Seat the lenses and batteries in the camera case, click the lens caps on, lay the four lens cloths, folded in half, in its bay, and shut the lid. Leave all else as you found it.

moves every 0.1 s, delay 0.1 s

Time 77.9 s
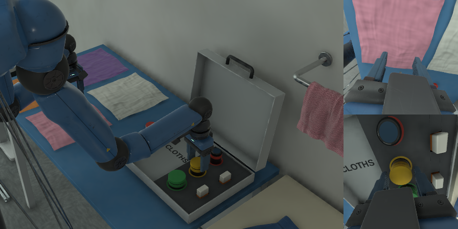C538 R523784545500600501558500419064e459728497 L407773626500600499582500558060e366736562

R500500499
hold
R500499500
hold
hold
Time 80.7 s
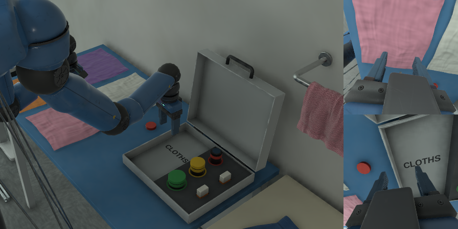C538 R499782591500600500558500419064e458717523 L407773626500600499582500558060e366736562

B500501500
B500507500
B500519500
B500532500
R497500504499500500500 B500541500
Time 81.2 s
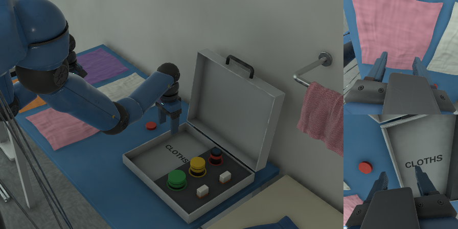C538 R497782594500600500558501419064e454717529 L405772630500600500582500558060e362736568

B500545500
B500544500
B500537500
B500526499
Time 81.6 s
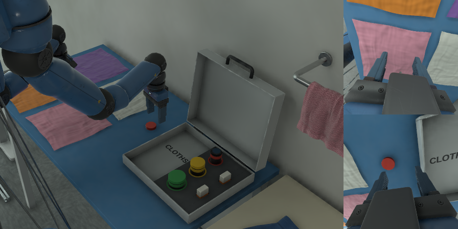C538 R484782612500600499558499419064e443716545 L392773648500600499582500558060e350736583

B500512499
hold
hold
hold
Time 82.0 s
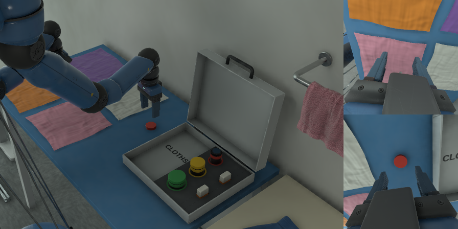C538 R482782615500600499558499418064e441716547 L390773651500600499582500558060e349736586

hold
R498499502
hold
hold
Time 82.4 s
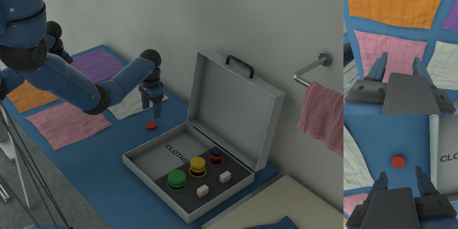C538 R482782615500600499558500418064e441716547 L390773651500600499582500558060e349736586

hold
hold
R500501499
R499506500
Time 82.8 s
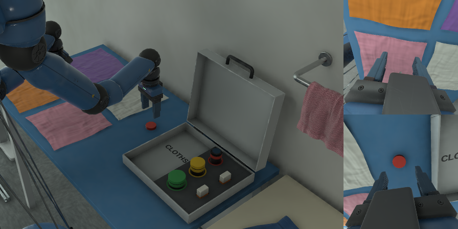C538 R482782615500600500558500418064e441716547 L390773650500600500582500558060e349736586

R499512501
R500519501
R500525500
R500527500
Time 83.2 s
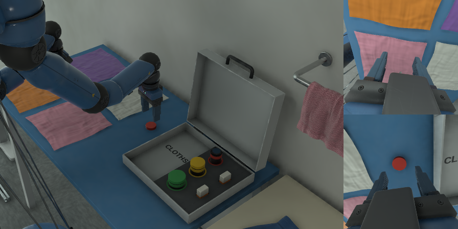C538 R482789615500600499558500418064e442715548 L390773651500600499582500558060e349736586

R500525501501500500500
R500521501
R500515500
R500507501
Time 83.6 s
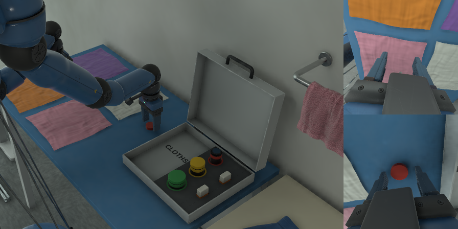C538 R482799615499600500558500418064e444712551 L390773651500600499582500558060e349736586

hold
hold
hold
R500499499500500500460
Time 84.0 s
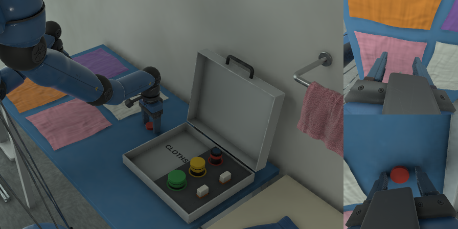C538 R482800615500600500558500418064e444712552 L390773651500600499582500558060e349736586

R500500500500500500460
R500500500500500500460
hold
hold
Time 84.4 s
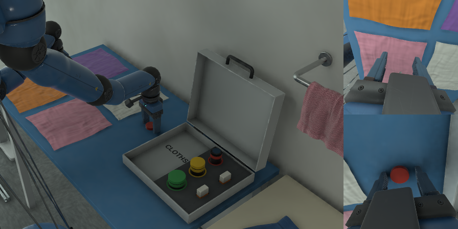C538 R482800615500600500558500418053e444712552 L390773651500600499582500558060e349736586

R500500500500500500460
R500500500500500500460
hold
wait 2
R500493499
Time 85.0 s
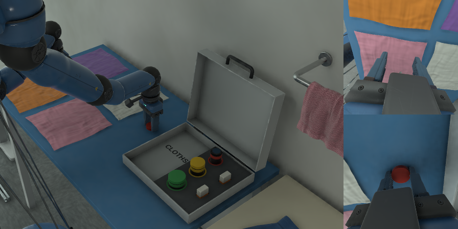C538 R482800615500600500558500418040e444712552 L390773651500600499582500558060e349736586

R500486499
R500479500
R500473500500500499500
R500466498
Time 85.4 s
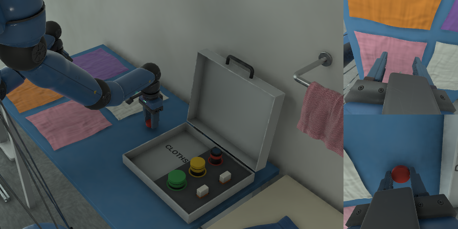C538 R482793615500600500558500418040e442715548 L390773651500600499582500558060e349736586

R503463496
R513470488
R522480479
R528489473
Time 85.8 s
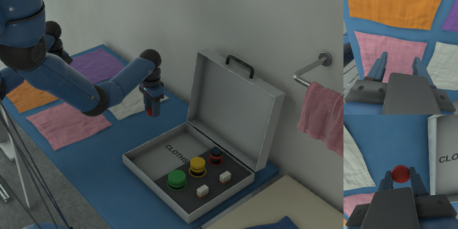C538 R486779611501600500558500419040e442718544 L390773651500600499582500558060e349736586

R530496471
R531498471
R530498471
R530498472
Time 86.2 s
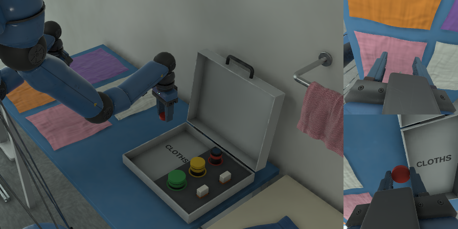C538 R499777598500600500558500418040e447720537 L390773651500600499582500558060e349736586

R530498471
R530498471
R530498471
R530497471
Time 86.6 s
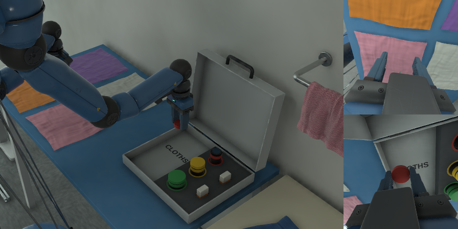C538 R512776585500600500558500418040e452719533 L390773651500600499582500558060e349736586

R530497472
R530497472
R529498471
R529498471
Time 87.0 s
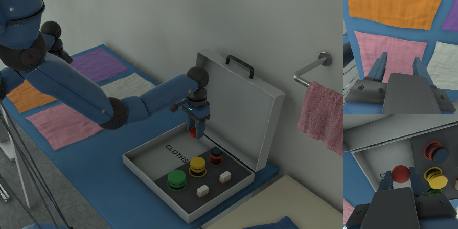C538 R526775572500600500558500419040e459717528 L390773651500600499582500558060e349736586

R529498472
R526501476
R520505481
R512509488
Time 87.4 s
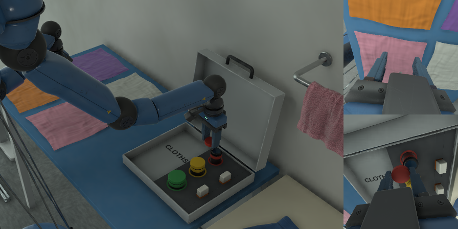C538 R537775561500600500558500418040e466713525 L390773650500600499582500558060e349736586

R506511494
R502507498
R500502500
hold
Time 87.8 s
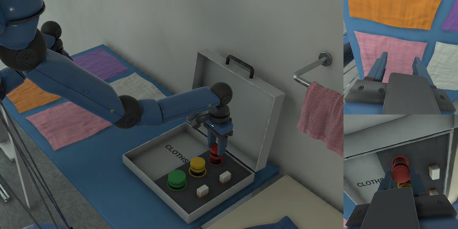C538 R540779558500600500558500418040e467712525 L390773651500600499582500558060e349736586

hold
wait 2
R500501500
R500502500
R500502500
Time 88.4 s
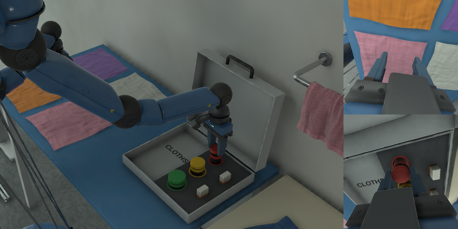C538 R540780558500600500558500418040e467712525 L390773651500600499582500558060e349736586

R500503500
R500504500
R500505500
R500506500
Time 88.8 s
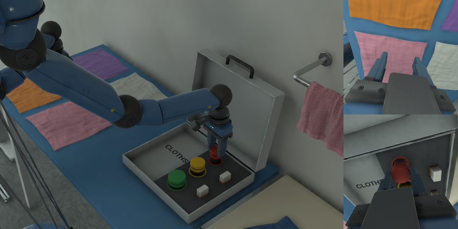C538 R540781558500600500558500418040e468712525 L390773651500600499582500558060e349735586

R500509499
R500511499
R500512500
hold
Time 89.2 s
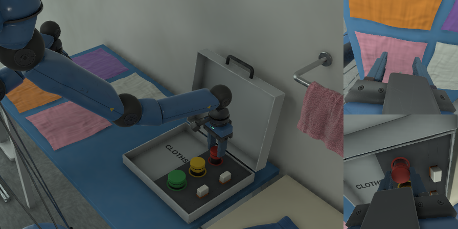C538 R540781558501600500558500418040e468711525 L390773650500600500582500558060e349735586

R499513499
hold
hold
R499512499
R499510499
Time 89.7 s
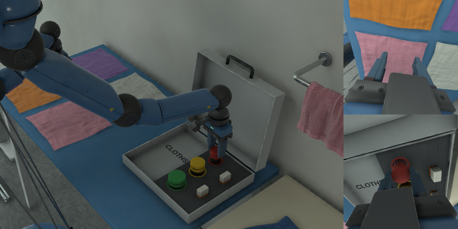C538 R540781558501600501558500418040e468711525 L390773650500600500582500558060e349735586

R499508500
R499505500
R499502499
R499499499
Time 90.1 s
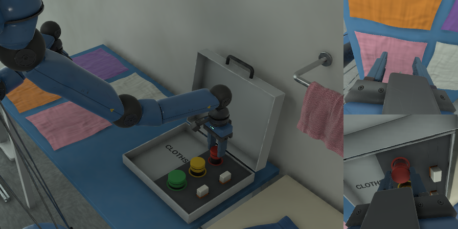C538 R540781558501600500558500418040e468712525 L390773650500600499582500558060e349736586

R499497500
R499496500
R500496500
hold
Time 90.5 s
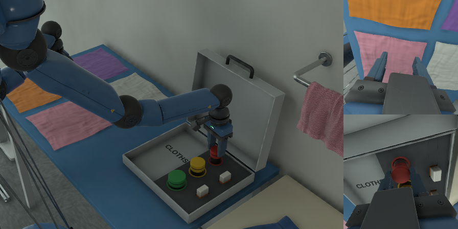C538 R540780558500600500558500418040e467712525 L390773651500600499582500558060e349736586

hold
hold
R500501500
R500502500
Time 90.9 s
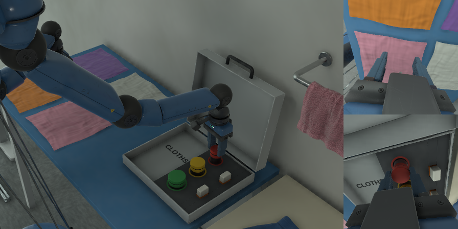C538 R540781558500600500558500418040e468712525 L390773651500600499582500558060e349736586

R500503500
R500503500
hold
hold
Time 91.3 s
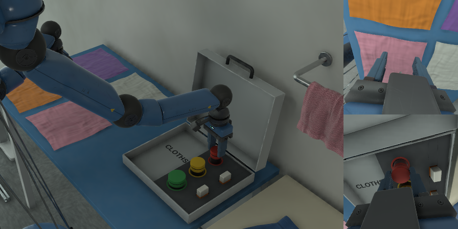C538 R540781558501600500558500418040e468712525 L390773651500600499582500558060e349735586

hold
R500502500500500500520
hold
hold
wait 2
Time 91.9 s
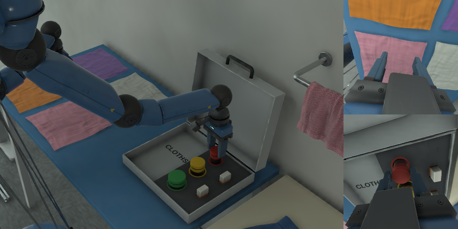C538 R540782558501600500558500418059e468712525 L390773651500600499582500558060e349736586

hold
hold
hold
R499499500
